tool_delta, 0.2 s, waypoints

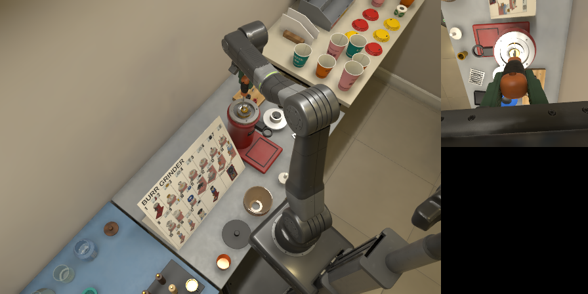R 125 998 804, 0 100 0, -82 0 58, 31. Base. Camera 1450, 3 88 47, 100 -3 0

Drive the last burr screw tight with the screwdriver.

R506500503500500449469 B500500500
